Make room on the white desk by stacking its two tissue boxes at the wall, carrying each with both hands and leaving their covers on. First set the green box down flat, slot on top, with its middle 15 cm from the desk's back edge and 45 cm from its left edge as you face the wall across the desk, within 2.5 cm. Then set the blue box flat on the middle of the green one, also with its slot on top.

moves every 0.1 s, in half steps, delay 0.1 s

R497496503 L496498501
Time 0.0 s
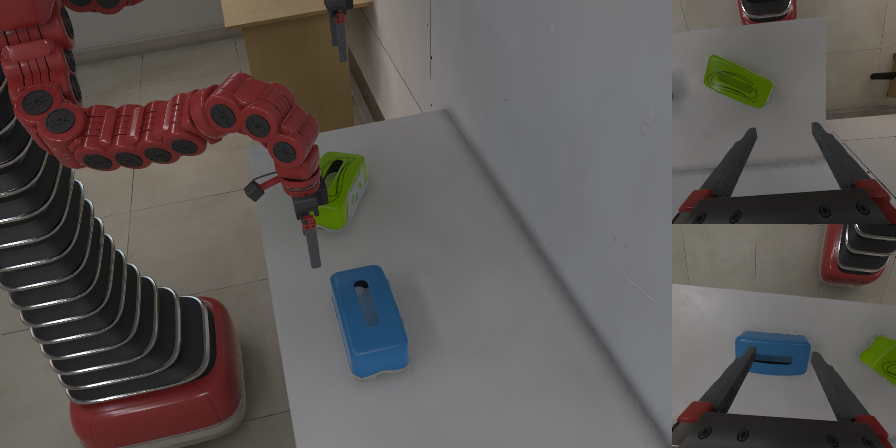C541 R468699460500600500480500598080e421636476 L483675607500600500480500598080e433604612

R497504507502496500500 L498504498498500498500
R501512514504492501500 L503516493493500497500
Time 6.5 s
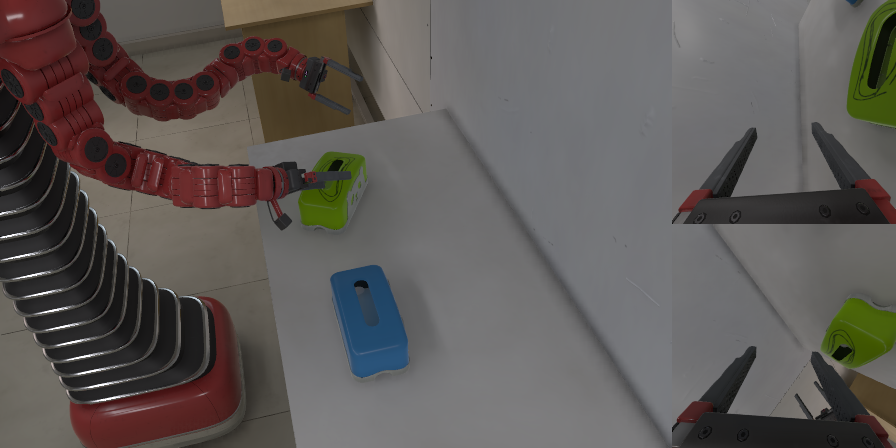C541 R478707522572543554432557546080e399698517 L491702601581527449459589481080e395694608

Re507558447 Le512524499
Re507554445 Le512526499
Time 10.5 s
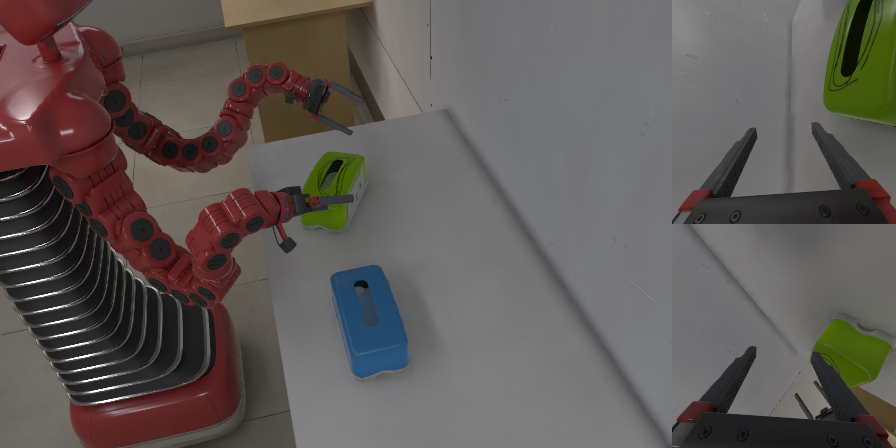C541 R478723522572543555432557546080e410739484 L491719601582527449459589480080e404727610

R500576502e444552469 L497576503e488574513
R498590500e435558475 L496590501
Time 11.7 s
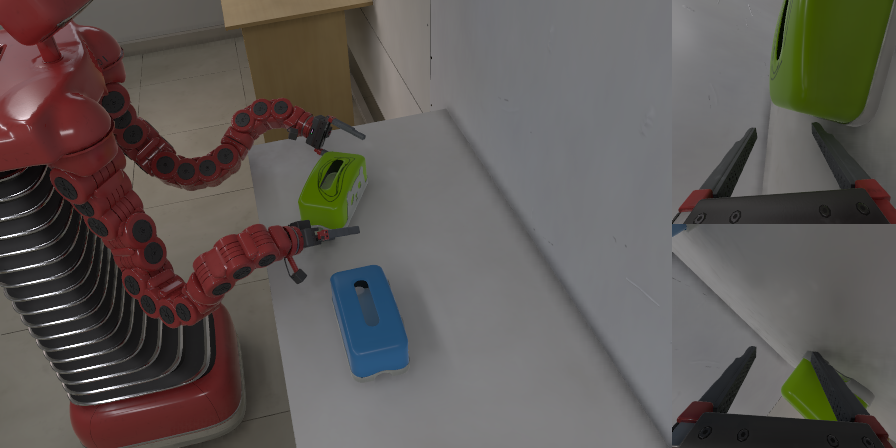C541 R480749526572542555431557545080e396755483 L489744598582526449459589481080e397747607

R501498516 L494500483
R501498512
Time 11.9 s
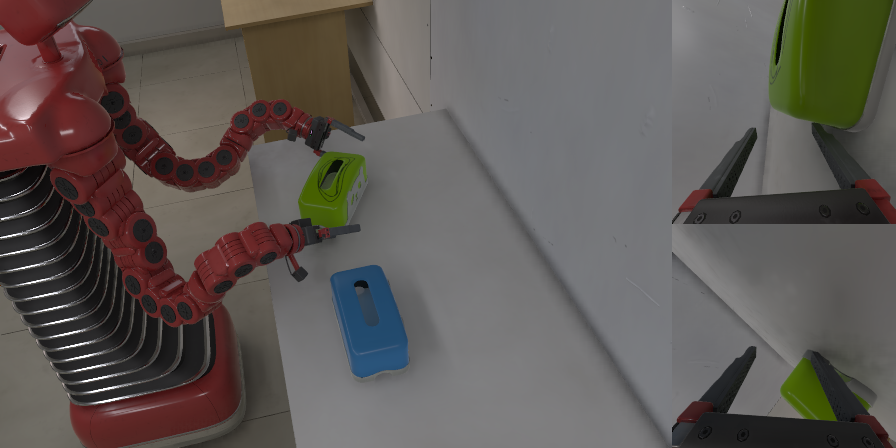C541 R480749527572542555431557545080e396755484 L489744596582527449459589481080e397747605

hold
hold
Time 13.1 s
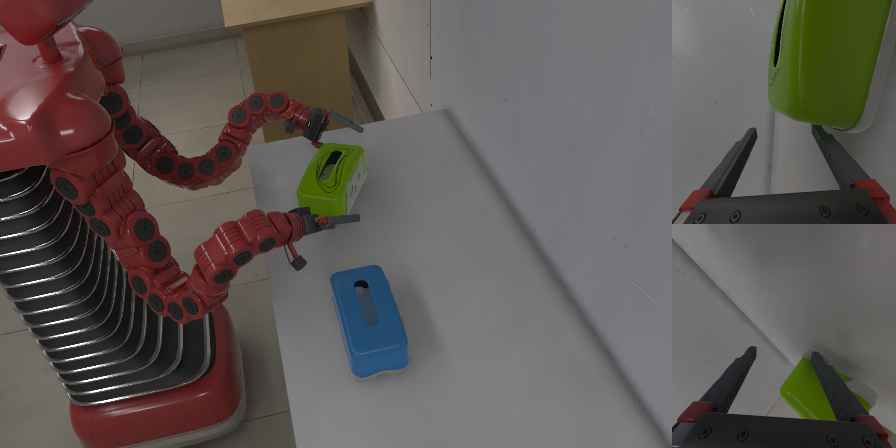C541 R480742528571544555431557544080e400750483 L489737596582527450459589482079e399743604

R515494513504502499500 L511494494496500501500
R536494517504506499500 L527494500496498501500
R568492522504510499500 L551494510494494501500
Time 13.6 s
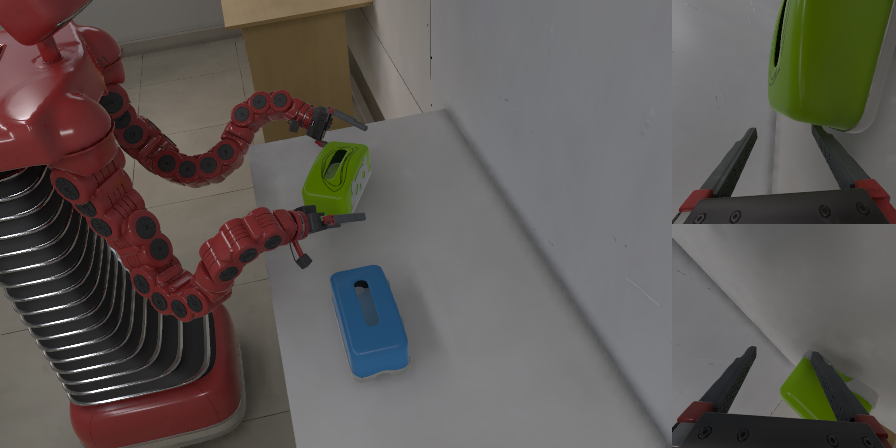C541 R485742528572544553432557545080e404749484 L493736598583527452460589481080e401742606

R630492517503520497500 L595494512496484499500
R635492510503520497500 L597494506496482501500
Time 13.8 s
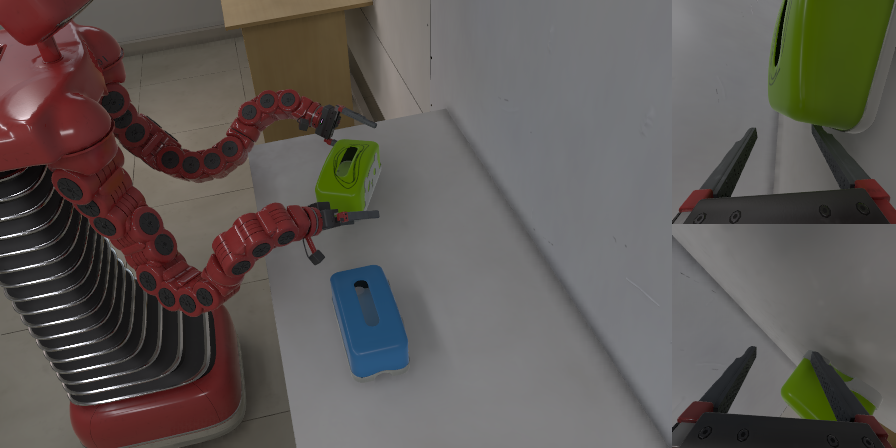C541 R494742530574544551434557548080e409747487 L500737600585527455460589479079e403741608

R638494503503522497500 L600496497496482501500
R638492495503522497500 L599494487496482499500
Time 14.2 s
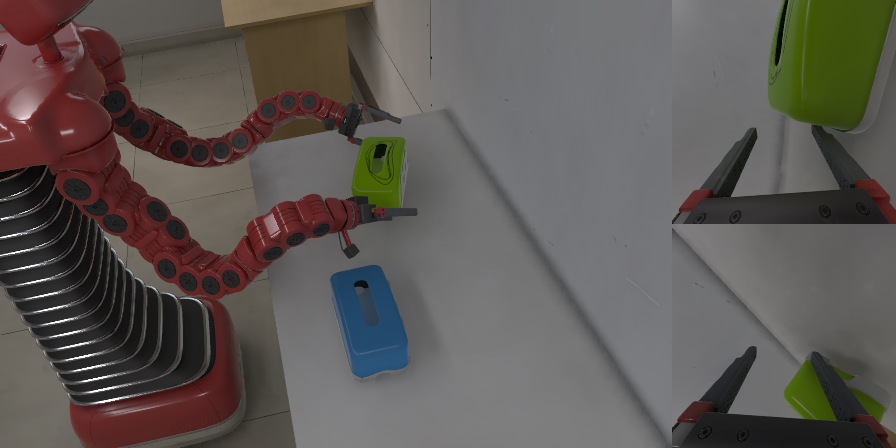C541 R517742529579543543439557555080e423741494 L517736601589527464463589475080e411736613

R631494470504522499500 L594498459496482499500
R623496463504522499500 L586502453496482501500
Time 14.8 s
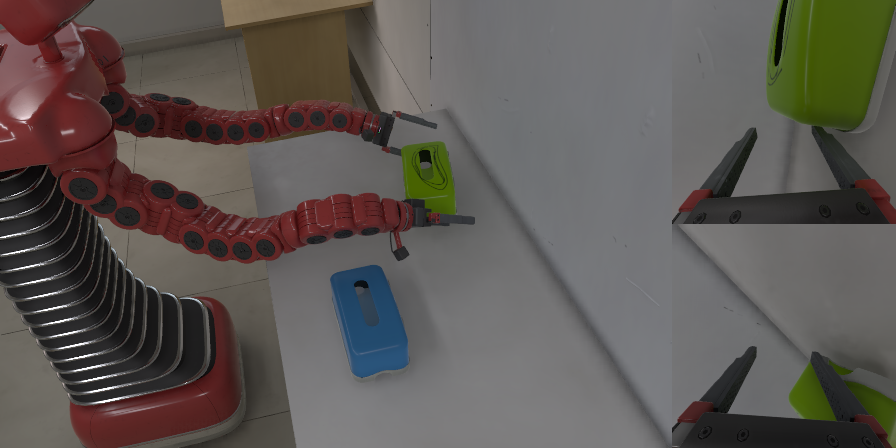C541 R548742519586543529450557565080e441728504 L539738592594528479467589470080e425724612

R550520477 L534514458496492499500
R530520487502506500500 L522512469
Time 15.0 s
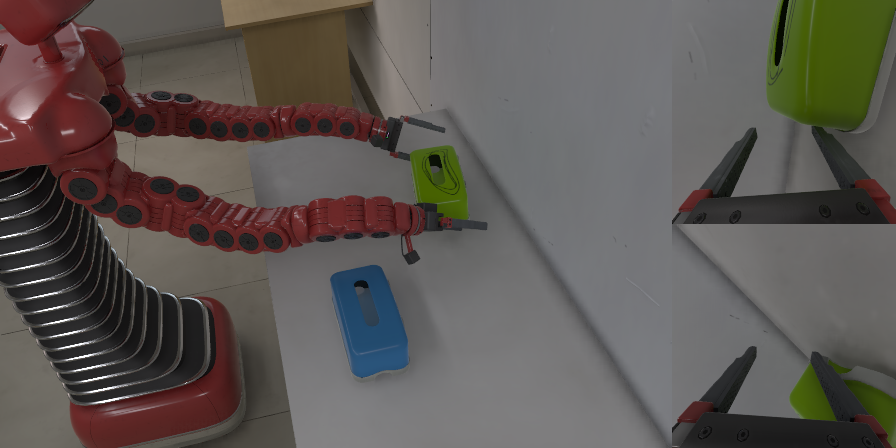C541 R554744516587542526452558566080e445723505 L544740589594528482468589469080e429721609

R516516497 L510514478
R503516505 L501512487
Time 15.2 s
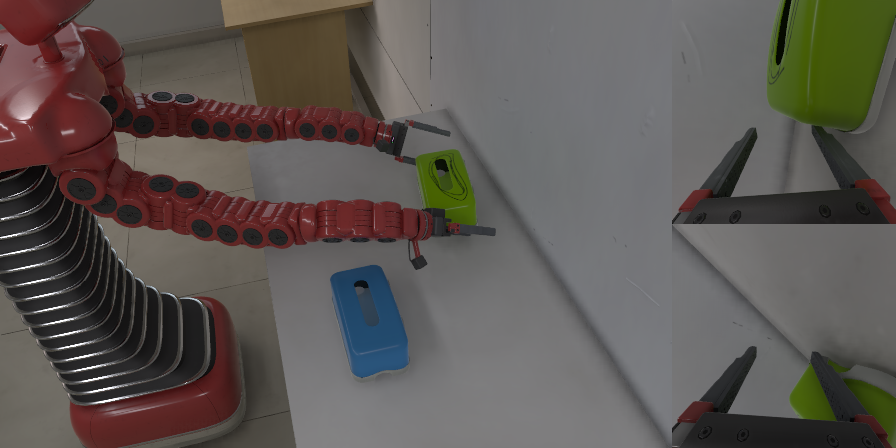C541 R558746513588542524454558567080e448721505 L546741587595527484469589468080e431720606

R498512509 L496510491496500499500
R496510511
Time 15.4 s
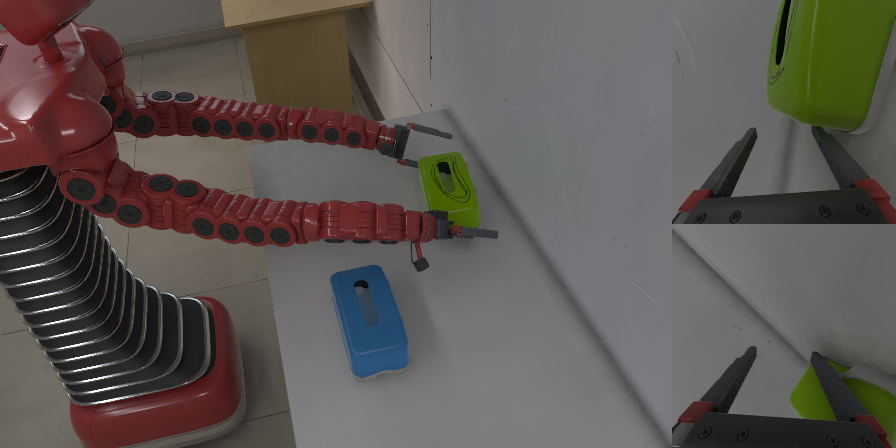C541 R558747513588542523455558568079e448720505 L547742587595527484469589468080e432718605

L492502491
R497500513
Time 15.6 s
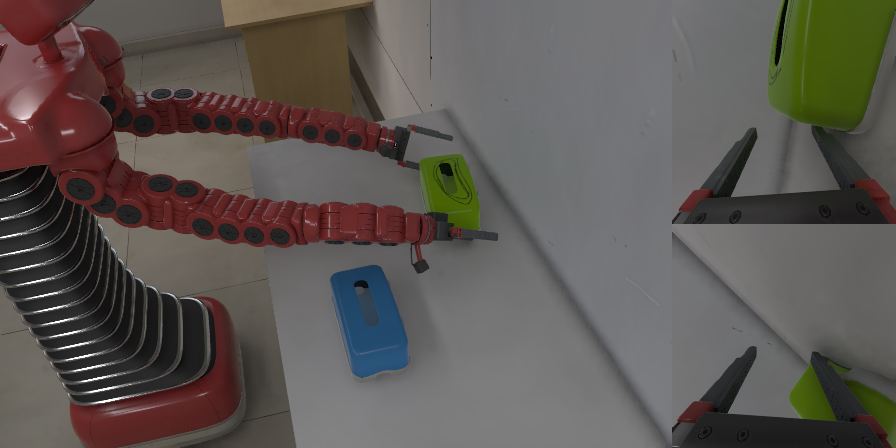C541 R558749513588542522455558568080e448721505 L547744587595527484469589467080e433716605

L492496491
hold
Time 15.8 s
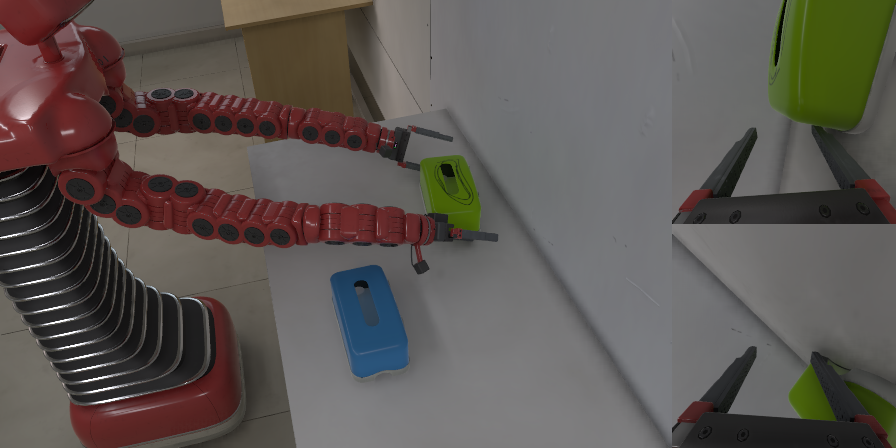C541 R558749513588542522455558568080e448721505 L547744586595527484469589467080e433717605

hold
R496496511
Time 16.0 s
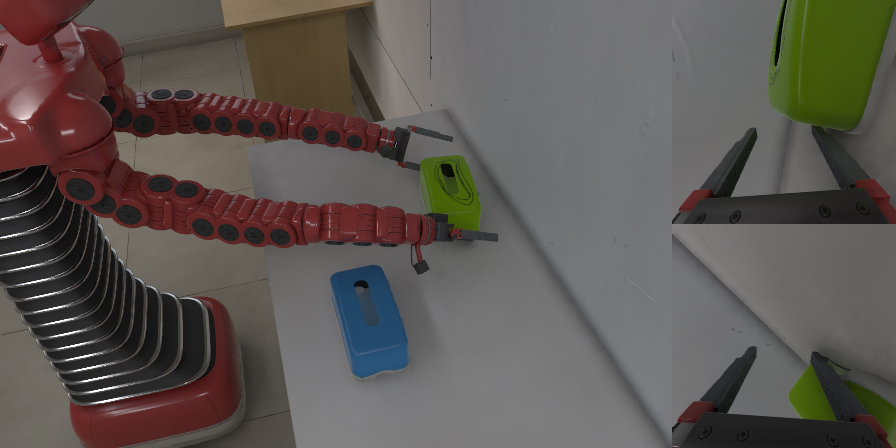C541 R558749513588542522455558568080e448721505 L547744587595527485469589467080e433717605

R496496509 L492496493
R497496507 L491496496e498506500
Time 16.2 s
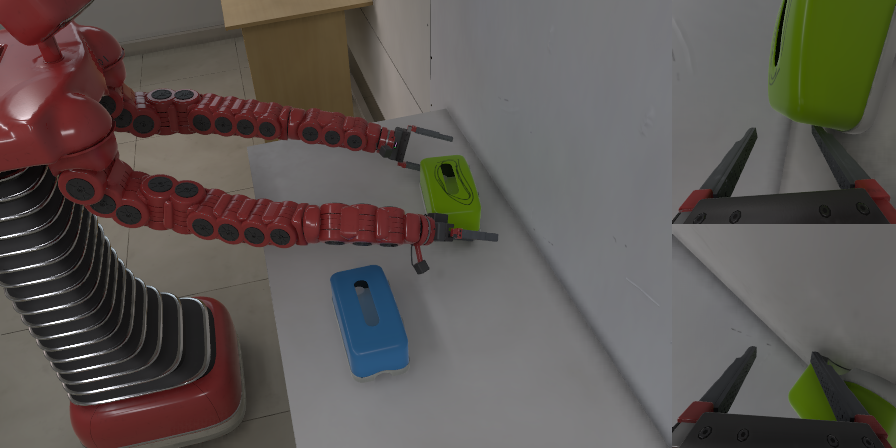C541 R559749513588542523455558568080e448721505 L547744587595527485469589467080e433717605

R496498501 L490496502e495514503
R497496495 L491496508e495520505
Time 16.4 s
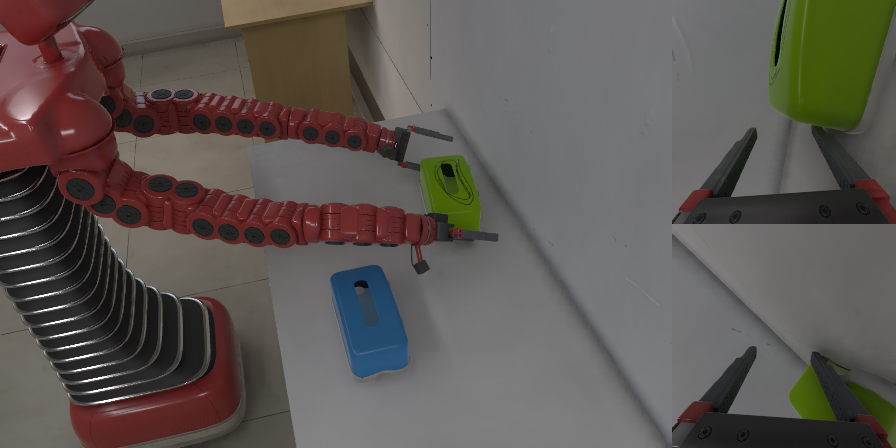C541 R559749513588542523455558568080e448720504 L547744587595527484469589467080e433717605

R497488486 L493488514e498514509
R498476480 L494474520e496512509
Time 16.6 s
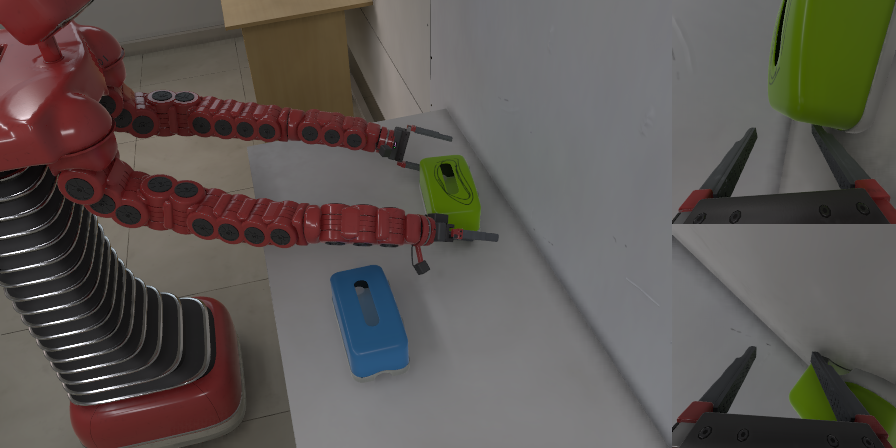C541 R559749513588542523454558568080e449720504 L547744587595527484469589467080e432720605

R498456482 L494454518e497504507
R497434488 L494434511e500490502
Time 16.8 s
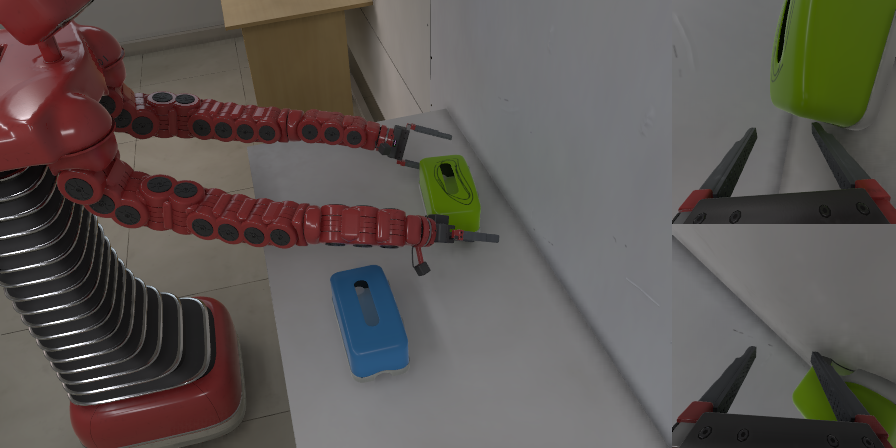C541 R559748511588542524454557568080e449719503 L547743588595527484469589466080e432721606

R491414488500498500500 L491416496e498480490
R483396477498496498500 L483398477
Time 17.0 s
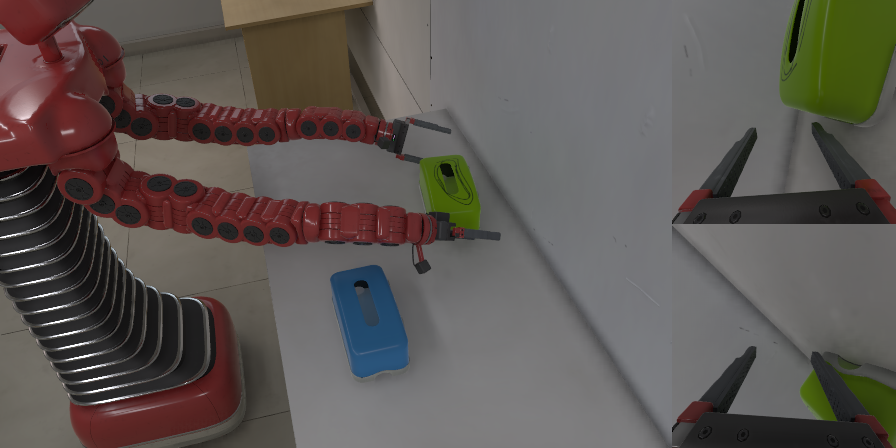C541 R559744509588542524454557568080e449716502 L547739590595527484469589466080e431722606

R472392453495496497500 L469394451
R458398429491494494500 L456404430498498502500
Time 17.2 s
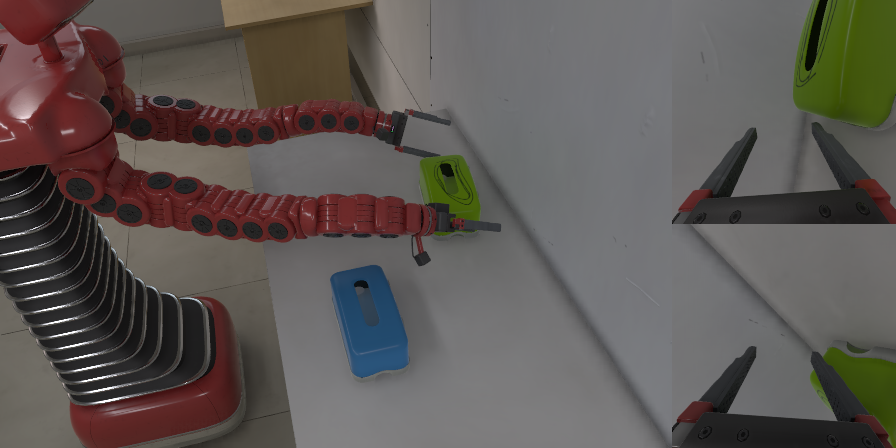C541 R558736508587542524454557568080e449713501 L546731588595527484469589466080e431720604

R446420409489492494500 L444426412499496504500
R439440395486490493500 L435450399499494504500
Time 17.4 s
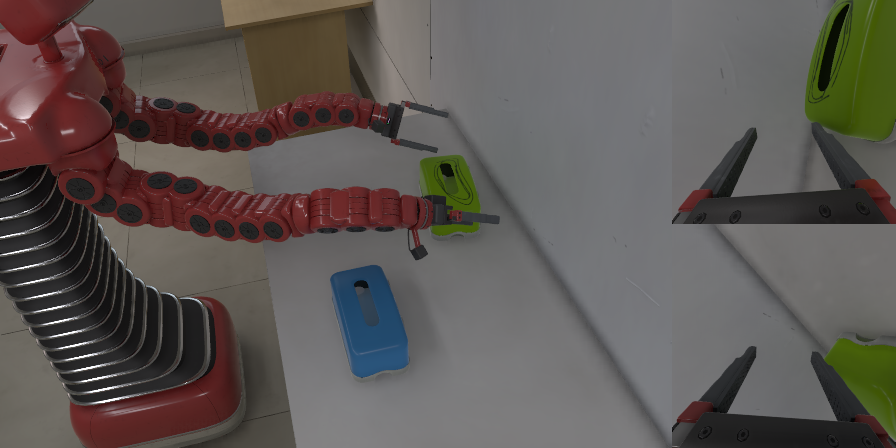C541 R555728503588542524453559566080e447710497 L543722583595527483469589466080e430719599

R433462386486490491500 L429470390499494504500
R428476383486488491500 L426482385499494504500
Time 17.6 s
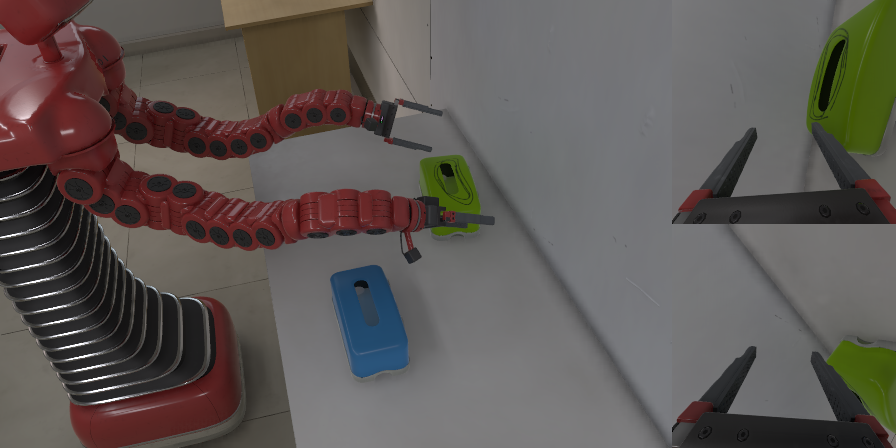C541 R550722495588541525453563562080e444710491 L538718575595528484468588466080e428720592

R425486381486490491500 L424494383
R424490383486488491500 L423502381499496506500
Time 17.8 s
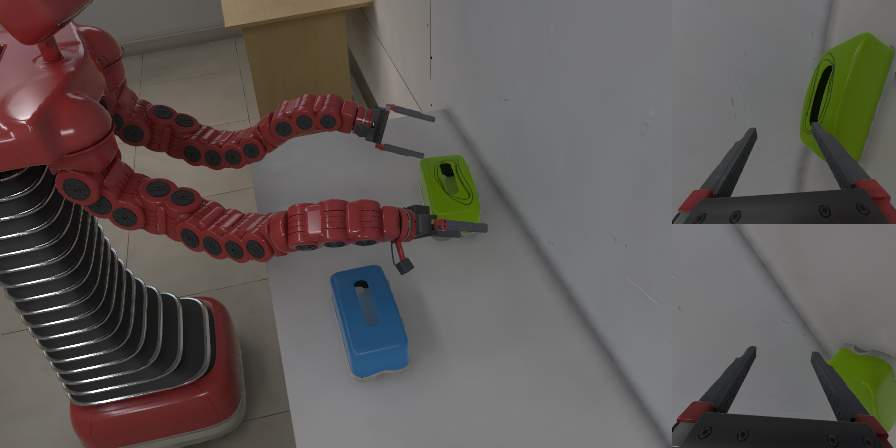C541 R545720485588540525453566558080e441712483 L532716566595529486468588465080e425721583

R423492381486488491500 L424498383499494504500
R423490381486490491500 L422500382499494506500
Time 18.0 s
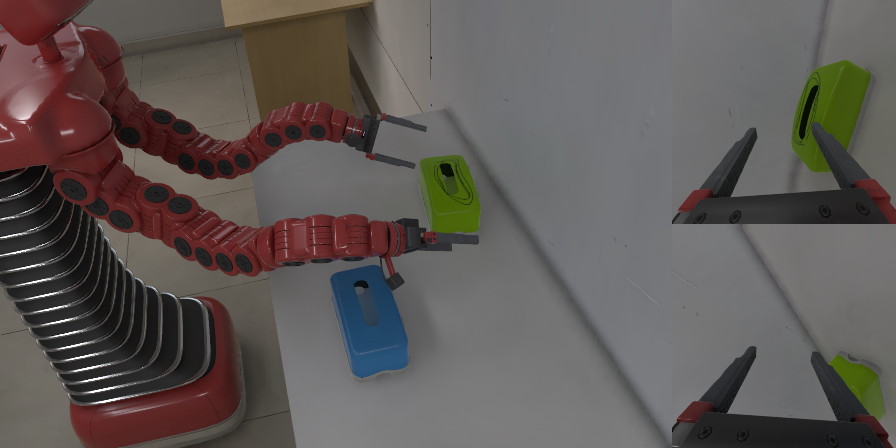C541 R539719476588539527453570554080e436713475 L526716556594530486467587464080e420723575

R422490384486490491500 L420498382
R422490386486490491500 L420498384499496504500
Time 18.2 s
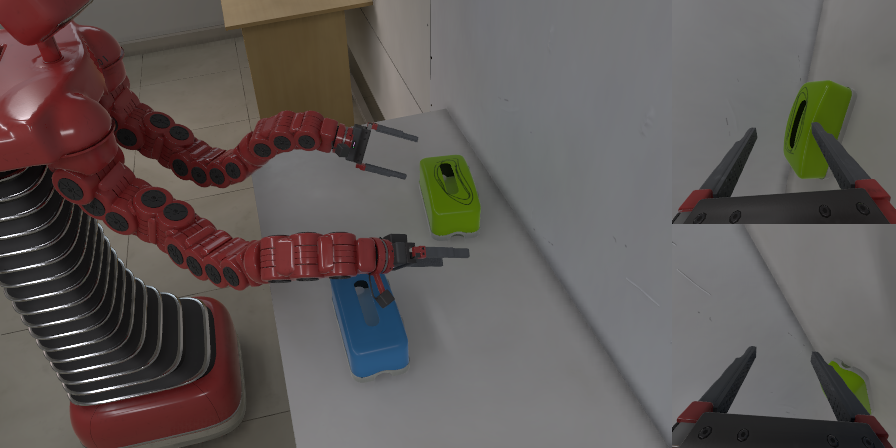C541 R533719466588538528453573550080e431714467 L520716547594532488466587463080e416723566

R422490384485490489500 L420502386499496506500
R420490384486490491500e446478421 L420502386499494506500
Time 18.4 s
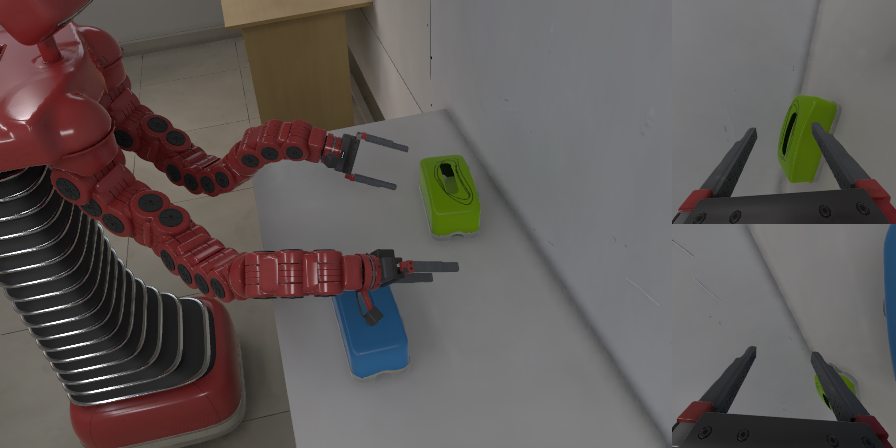C541 R527719456589536528454576545080e426714460 L513716537594533488465586463080e411724558

R418494387486490491500 L418500387
R418496387486490491500 L418504387499496504500
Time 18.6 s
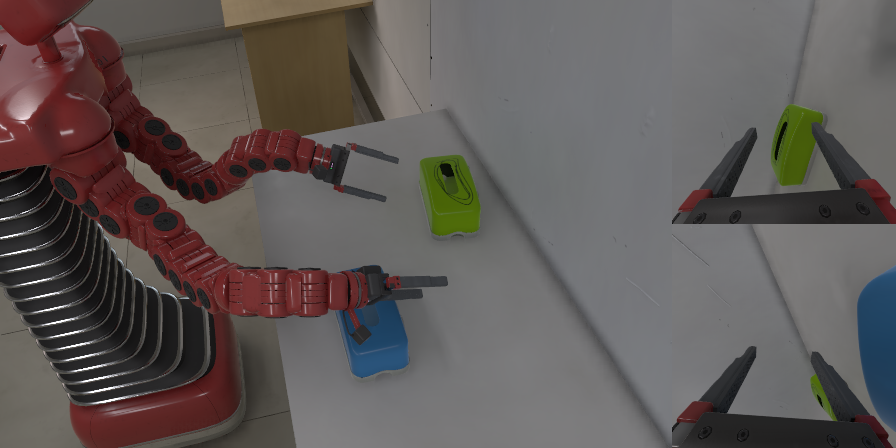C541 R520718447589535529455579541080e422713453 L507716527593535489464585462080e407723550

R420500392486490491500 L419508390499496504500
R423504398486492491500 L422510396499496504500
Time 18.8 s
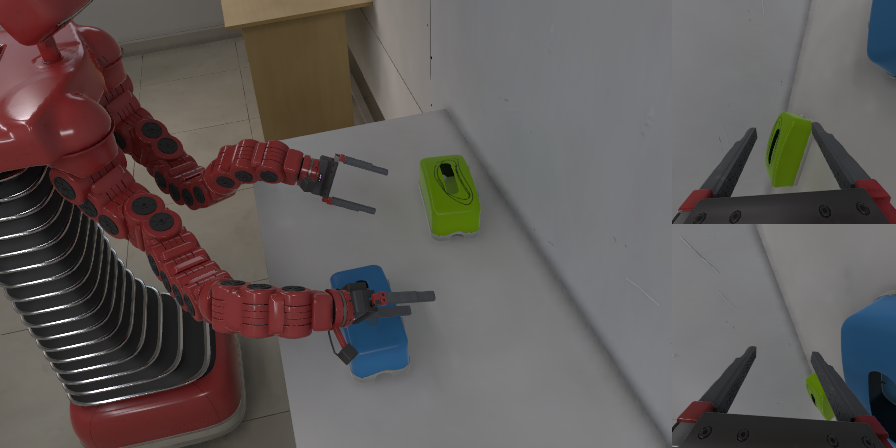C541 R514718437589534530456582536080e417711447 L500717518593536490464585462080e402723543

R433504414488492492500 L434510410499496504500
R447506434491494494500 L448508431
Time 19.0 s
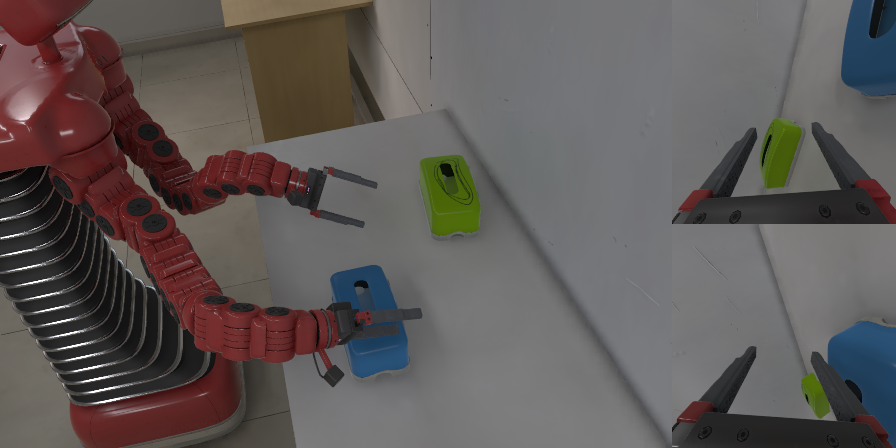C541 R508718428589533531458585532080e412709441 L494718509593537491463584461080e397722536

R464504457 L464504457
R481498478 L479502478
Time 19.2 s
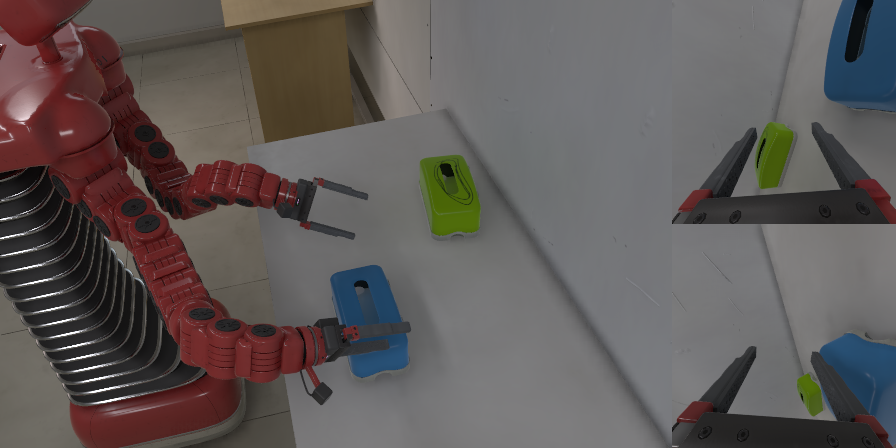C541 R503720422589532532459586529080e409706436 L489719502592538492462584460080e393722532

L490498492
hold
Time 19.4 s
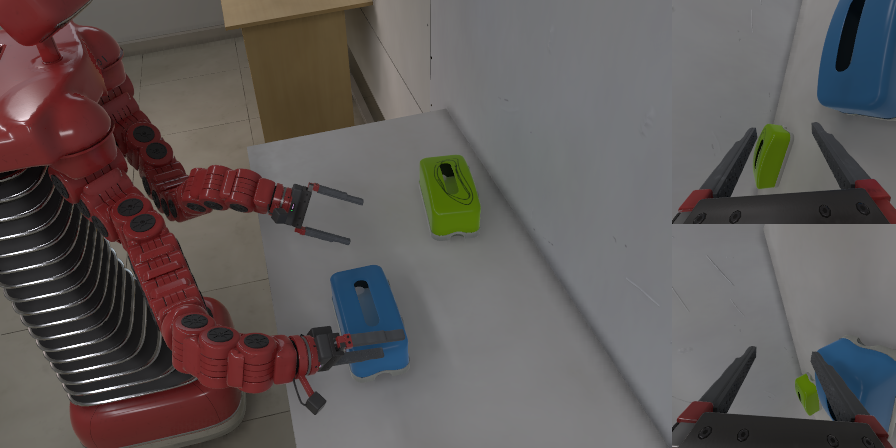C541 R501720419589531533459587527080e407705434 L487720500592538492462584460080e391722530

hold
hold
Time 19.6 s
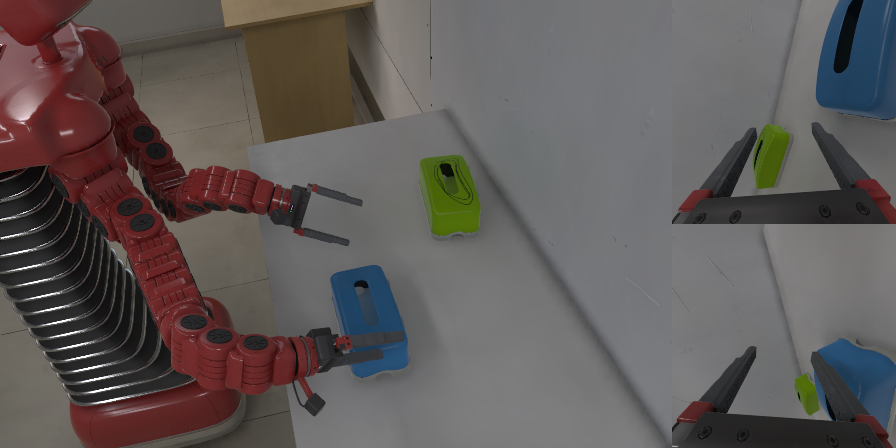C541 R501720419589532532459587527080e407704434 L487720499592538492462584460080e391721530

hold
R497496503
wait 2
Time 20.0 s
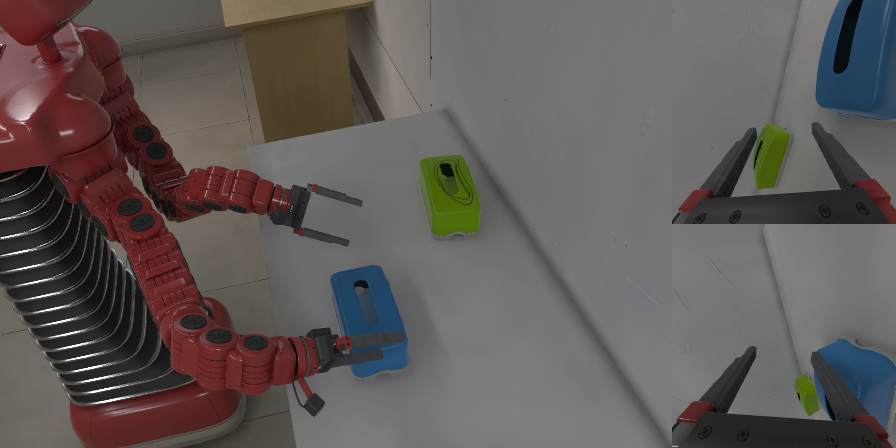C541 R501720419589532532459587527080e407704434 L487720499592538492462584460080e391721530

L498498502
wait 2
R498508500 L498508502
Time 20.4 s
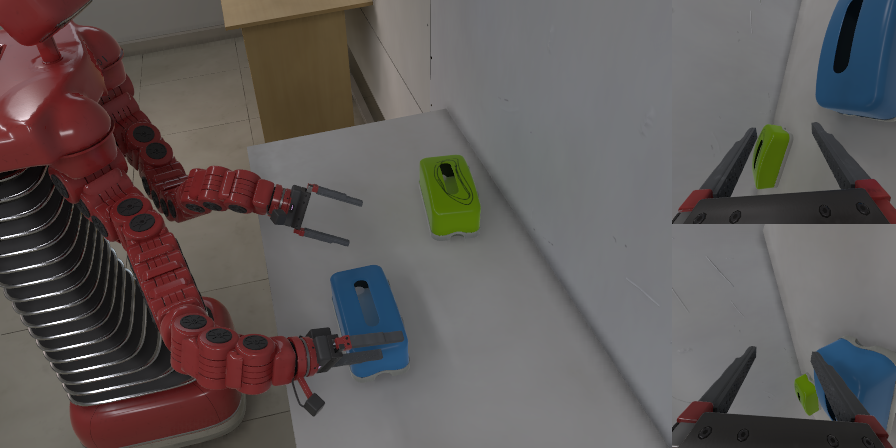C541 R501720419589532532459587527080e407705434 L487720499592538492462584460080e391721530

R498522500 L498522500
R498546498 L498548498
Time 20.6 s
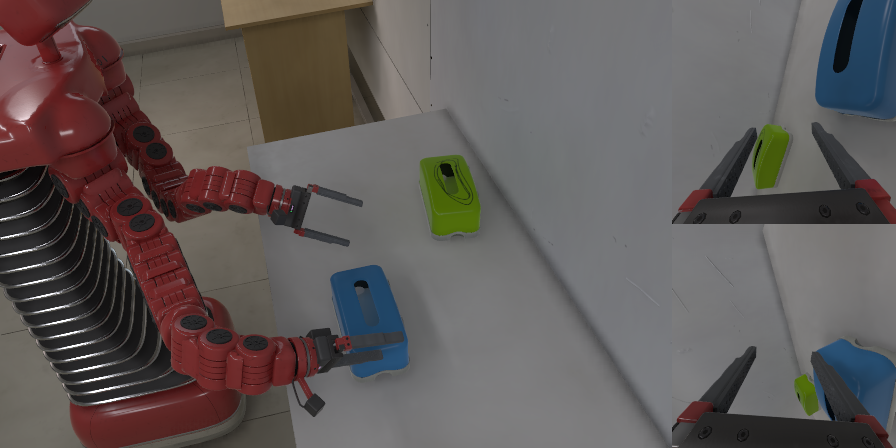C541 R501721419589532532459587527080e407705434 L487721499592538492462584460080e391722530

R498568498 L498568498
R498586498 L498586498
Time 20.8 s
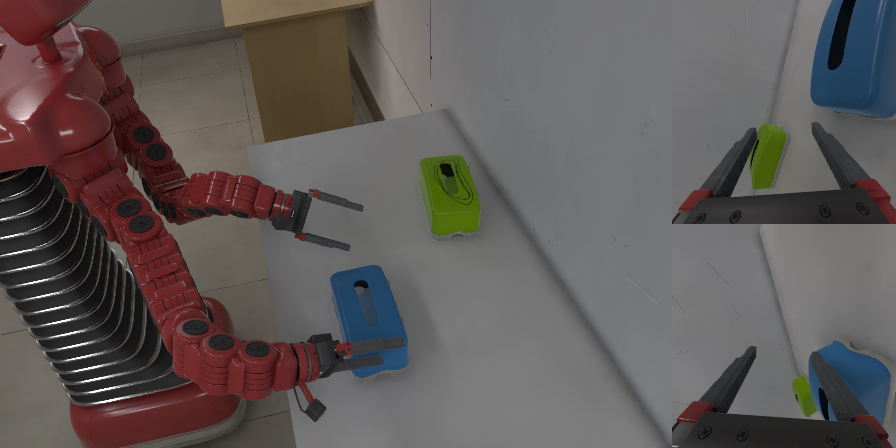C541 R501725418589532533459587527080e407706434 L487725499592538492462584460080e391724530

R496592501 L498594500
R497584505 L498586500
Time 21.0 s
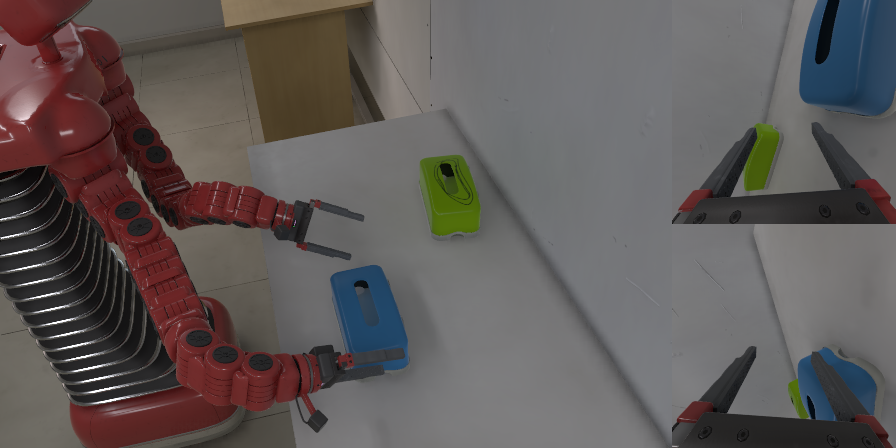C541 R501732418589531533459587527080e407710433 L487732499592538492462584460080e390728531

R495568503 L500568498
R496544509 L500546492
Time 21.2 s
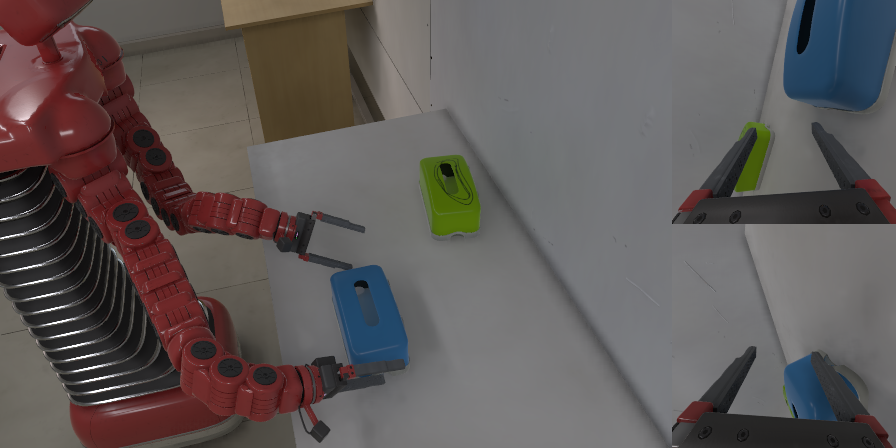C541 R501740418589531533459587528080e406713433 L487739499592538492462584460080e389733533

R494528518 L499530488
R493514524 L501516484
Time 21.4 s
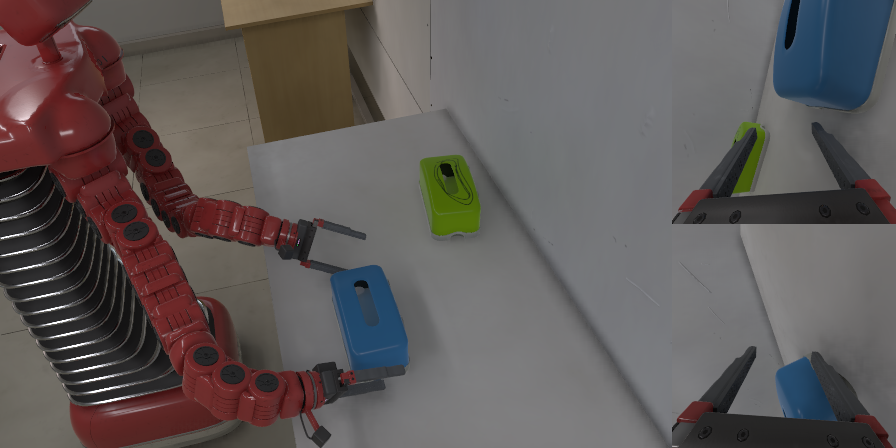C541 R501743419589531532459587527080e406715433 L487743498592538493462584460080e389736533

R493506526e487554517 L502506479
R492498522 L502500479
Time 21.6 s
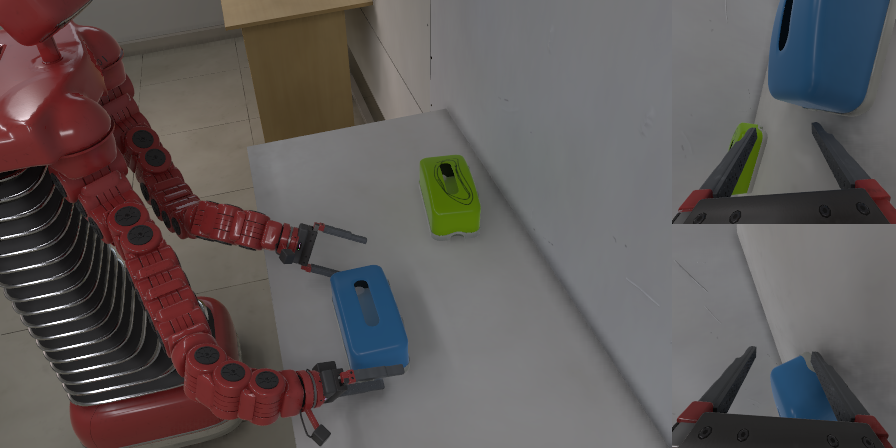C541 R500745420589532532459587527080e406720435 L488745497592538493462584460080e389736533

R492496520 L500496482
R494492520500500498500 L501494484
